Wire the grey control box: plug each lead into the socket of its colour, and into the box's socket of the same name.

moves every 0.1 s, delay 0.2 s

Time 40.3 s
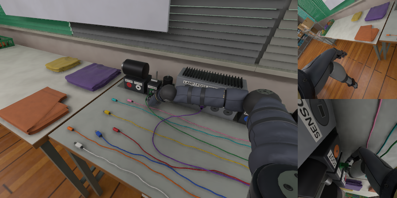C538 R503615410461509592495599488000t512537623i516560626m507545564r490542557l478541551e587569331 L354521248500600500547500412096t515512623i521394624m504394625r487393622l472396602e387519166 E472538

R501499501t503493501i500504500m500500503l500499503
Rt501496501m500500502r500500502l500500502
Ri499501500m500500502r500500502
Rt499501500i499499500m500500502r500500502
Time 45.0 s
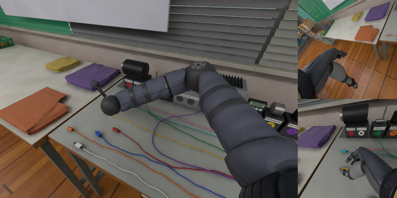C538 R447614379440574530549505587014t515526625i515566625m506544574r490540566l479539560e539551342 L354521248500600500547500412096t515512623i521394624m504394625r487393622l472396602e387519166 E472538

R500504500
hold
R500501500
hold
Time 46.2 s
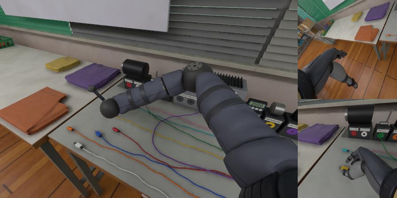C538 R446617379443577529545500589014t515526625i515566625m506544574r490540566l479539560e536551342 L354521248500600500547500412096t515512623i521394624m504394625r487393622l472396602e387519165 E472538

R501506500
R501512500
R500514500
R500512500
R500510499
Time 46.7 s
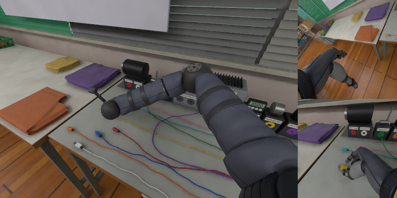C538 R447619379443577529545500589014t515526625i515566625m506544574r490540566l479539560e536553342 L354521248500600500547500412096t515512623i521394624m504394625r487393622l472396602e387519166 E472538

R500507499
R500503500
hold
Rt500505500i500496500
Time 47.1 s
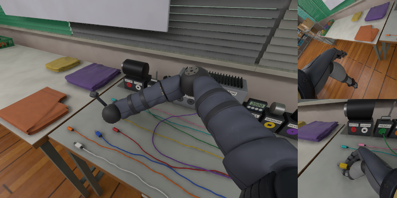C538 R447623379443576529545500589014t515527624i515566625m506544574r490540566l479539560e535556342 L354521248500600500547500412096t515512623i521394624m504394625r487393622l472396602e387519166 E472538

Rt500506500i500495500
Rt499506500i500495500
Rt499505500i500495500
Rt499505500i501495500
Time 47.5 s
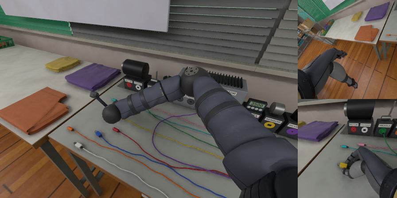C538 R447624379443577529545500589008t516531625i515562626m506544574r490540566l479539560e536556342 L354521248500600500547500412096t515512623i521394624m504394625r487393622l472396602e387519166 E472538

hold
Rt499506498i501494498m500500499l500501499
Rt500511496i502489496m500500497r500500498l501501498
Rt500513495i502488495r500500497l501500497
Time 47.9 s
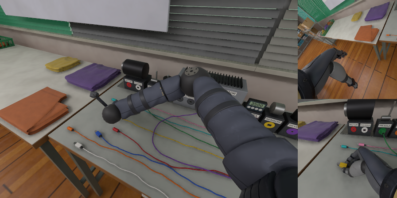C538 R447624379443576529545500589004t516533625i516559626m506544574r490540566l478539560e536556342 L354521248500600500547500412096t515512623i521394624m504394625r487393622l472396602e387519166 E472538

Rt500509497i501493497m500500497r500500497l501500497
Rt499507498i500495498m500500497r500500497
Rm500500497r500500497l500500498
Rm500500497r500500497l500500498
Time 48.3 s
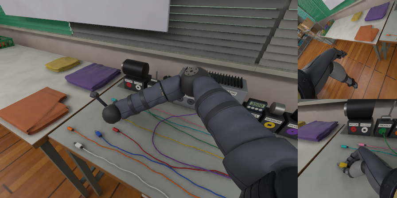C538 R447624379443577529545500589003t516533624i516559625m506544571r490540563l479539556e535556342 L354521248500600500547500412096t515512623i521394624m504394625r487393622l472396602e387519166 E472538

Rm500500497r500501498l500501498
hold
hold
R499500500m500500498r499501499l500501499
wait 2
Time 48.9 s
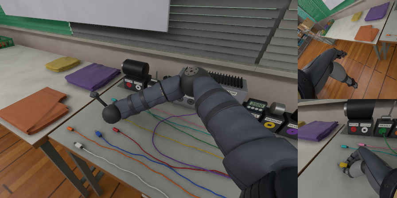C538 R447624379443577529545500589003t516533624i516559625m507544567r490541559l479540554e535556342 L354521248500600500547500412096t515512623i521394624m504394625r487393622l472396602e387519166 E472538

R503495501499502502500
R506490502498504505500
R511485504497507509500
R516484506496509513500
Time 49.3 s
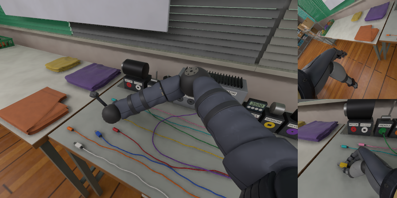C538 R447623379442576529546501589003t515534624i516559625m507544565r490541558l478541553e536555342 L354521248500600500547500412096t515512623i521394624m504394625r487393622l472396602e387519165 E472538

R521483507496510515500t501506498r500501499
R525484507496511514500
R528483507495511514500
R530483507495511515500
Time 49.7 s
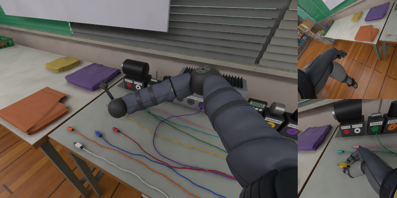C538 R453616382434567533556514582003t515534624i516559625m507544565r490541558l478541553e545555343 L354521248500600500547500412096t515512623i521394624m504394625r487393622l472396602e387519166 E472538

R532484507496511515500e535498496
R534485507496511514500
R536487506495511514500
R538489504495510514500
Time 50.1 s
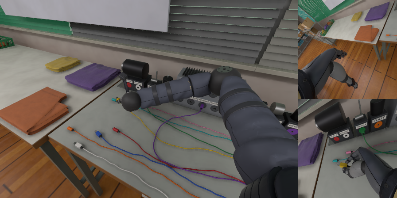C538 R465609385427554541563533570004t516533624i516559625m507544565r490542558l478541553e560555341 L354522248500600500547500412096t515512623i521394624m504394625r487393622l472396602e387519165 E472538

R538489504495510514500
R538490503495511515500
R538492501496511515500
R538494500496511514500
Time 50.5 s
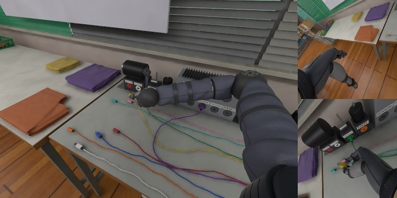C538 R481604387424542549565551557004t516533624i516559625m507544565r490542558l478541553e577557337 L354523248500600500547500412096t515512623i521394624m504394625r487393622l472396602e386520165 E472538

R537496499495511514500
R537499497495510514500
R536501496496510514500
R534503495496511514500t502506499
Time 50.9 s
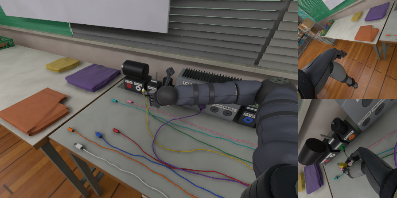C538 R498601388425529560560568542004t516533624i516559625m507544565r490542558l478541553e592559329 L354523248500600500547500412096t515512623i521394624m504394625r487393622l472396602e386520165 E472538

R532504494495511515500
R531506493495511515500
R529508493496511514500
R527510493496510514500
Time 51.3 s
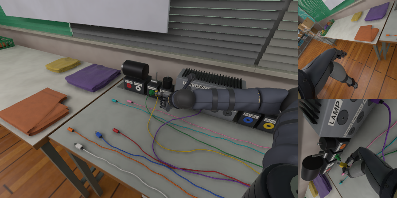C538 R513601386431517570549583528004t517533624i516559625m507544565r490542558l478541553e605560319 L354523248500600500547500412096t515512623i521394624m504394625r487393622l472396602e386520165 E472538

R525512493495510514500
R523513493495511514500
R519513494495511514500
R517514495495511514500e508504488
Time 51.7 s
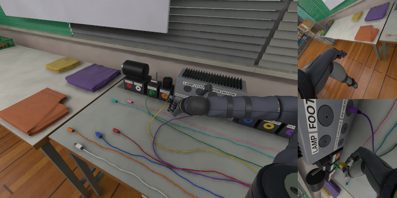C538 R525605383440508580533593515004t517533625i516559625m507544565r490542558l478541553e613560309 L354523248500600500547500412096t515512623i521394624m504394625r487393622l472396602e386520165 E472538

R515515496496511515500e506504490
R513514498496510514500t499506498
R510514502496508512500
R508513505497507509500
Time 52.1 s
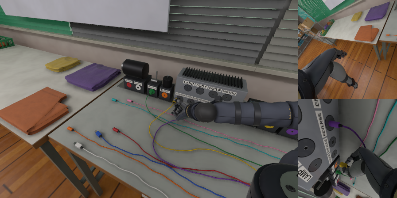C538 R534610381455502589511599504004t517533625i516559625m507544565r490542558l478541553e617559303 L354521248500600500547500412096t515512623i521394624m504394625r487393622l472396602e387518165 E472538

R504508505
R503503504499501501500
R502500503
hold
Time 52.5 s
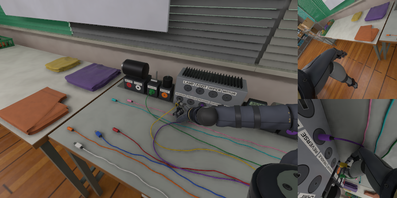C538 R537615383462501592501600500004t516533624i516559625m507544565r490542558l478541553e617559304 L354522248500600500547500412096t515512623i521394624m504394625r487393622l472396602e387519165 E472538

hold
hold
hold
R501500503500498500500
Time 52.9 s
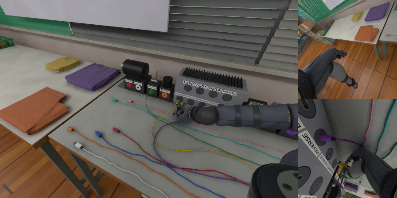C538 R538615384462501592501600499004t516533624i516559625m507544565r490542558l478541553e617559304 L354522248500600500547500412096t515512623i521394624m504394625r487393622l472396602e387519165 E472538

R502499506499496499500
R503499507
R503500505500498500500
R502500504
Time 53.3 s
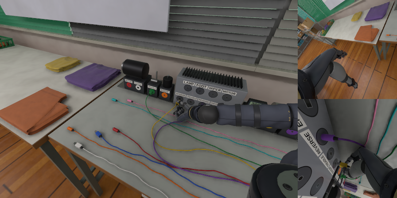C538 R538615385459502591501600499004t516533624i516559625m507544565r490542558l478541553e617559303 L354522248500600500547500412096t515512623i521394624m504394625r487393622l472396602e387519165 E472538

R502500503
R501499503
R502500504
hold
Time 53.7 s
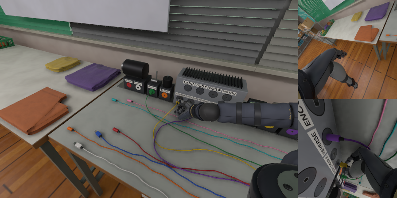C538 R539615387458502591501600499004t516533624i516559625m507544565r490542558l478541553e617559303 L354522248500600500547500412096t515512623i521394624m504394625r487393622l472396602e387519165 E472538

Rt500508498i501492498
Rt501509497i502490497m500500499r500501499l500500499
Rt501510497i502489497
Rt502512497i502488496m500501498r500501499l500500499
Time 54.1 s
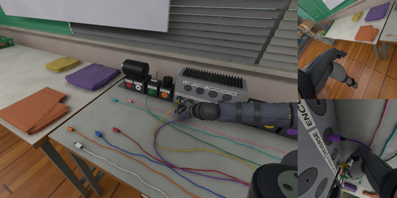C538 R539615388457502590501600499003t515534624i516560625m507544565r490542558l478541553e617559303 L354522248500600500547500412096t515512623i521394624m504394625r487393622l472396602e387519166 E472538

Rt502513496i502486495
Ri502485495r500500499
Rl500501499
R501499502t502517494i503482493
R502499504499501501500t504528488i506471486m500499501r500500501l501500500
R504498506t505536482i507465480
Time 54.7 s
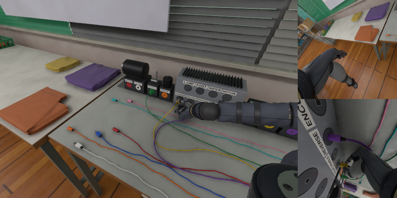C538 R539615388457502590501600499003t515534624i516559625m507545563r490543556l478542551e617559303 L354522248500600500547500412096t515512623i521394624m504394625r487393622l472396602e387519166 E472538

R505498507498500501500i508464480r500501500
R506498509498500501500t506535482i508464479m500501499
R506497509498501501500
R506497510498501501500
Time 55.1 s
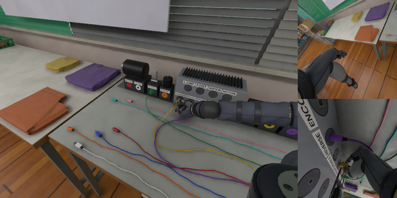C538 R540614389457503590500600496001t515536624i516559625m507544564r490543557l478542551e617559303 L354522248500600500547500412096t515512623i521394624m504394625r487393622l472396602e387519166 E472538

R507497512498501501500
R508497513498501501500
Rt506534482
R505498510
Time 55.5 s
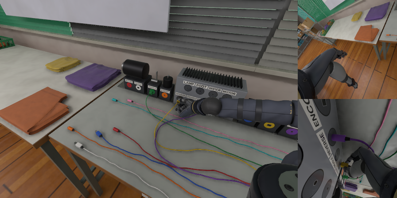C538 R541614390457506590498600492001t514537623i516560625m507545563r490544557l478542551e618559303 L354522248500600500547500412096t515512623i521394624m504394625r487393622l472396602e387519166 E472538

R505498509
hold
Rt507531484i508463480
R503499506t503516494i503481493
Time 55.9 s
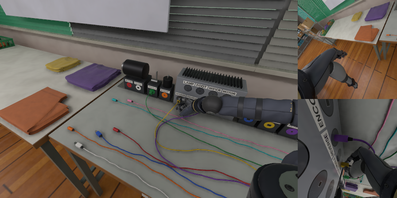C538 R541614391457508590497599490000t512538623i515561626m507545563r490544557l478542551e618559303 L354522248500600500547500412096t515512623i521394624m504394625r487393622l472396602e387519166 E472538

R501499503t501500500i500501500
R500500501t500498500i500501500
R499500501t500497500i500502500
Rt501497500i500502500
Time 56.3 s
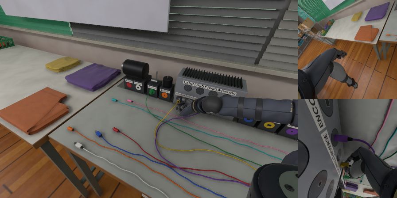C538 R541614391457507590497600491002t512537623i515564626m507545563r490544557l478542551e617559303 L354522248500600500547500412096t515512623i521394624m504394625r487393622l472396602e387519166 E472538

hold
R500500500t501498500m500500501
Rt501497501i500499500m500500502r500499502l500498504
Rt502496501i500499499m500498507r500497504l500499503
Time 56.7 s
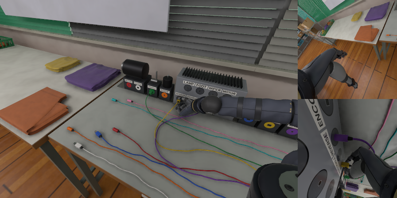C538 R541614391458507590497600491006t512534623i515566626m507545563r490544557l478542551e617559303 L354522248500600500547500412096t515512623i521394624m504394625r487393622l472396602e387519165 E472538

R503499495t502495501i500500499m499498508r500496505l500499506
R507498488t502498501i500500499m499500505r500499505l501499504
R506494485501498497500t501497501i500502500m500501504r500500504l501499504
R500488486502496493500i500501500m500500502r500501503
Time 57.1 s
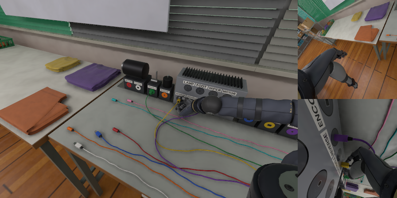C538 R541614390458507590497600491009t514530624i515565625m507543569r490540561l478540555e618558302 L354522248500600500547500412096t515512623i521394624m504394625r487393622l472396602e387519165 E472538

R494485490503493489500t500498500m500500502r500500502
R490485493504491487500m500500502
R486486494504490486500r500500501
R482485495504490485500
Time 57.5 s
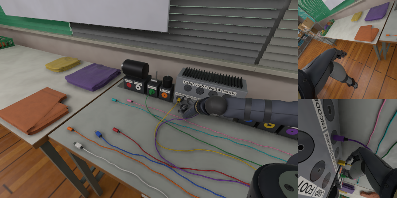C538 R542609384453509588507600494013t515527625i515567625m506544572r490540565l479539559e620557298 L354521248500600500547500412096t515512623i521394624m504394625r487393622l472396602e387519166 E472538

R479486495504490485500
R476487495504490485500
R472488494504490486500
R469489493504490486500
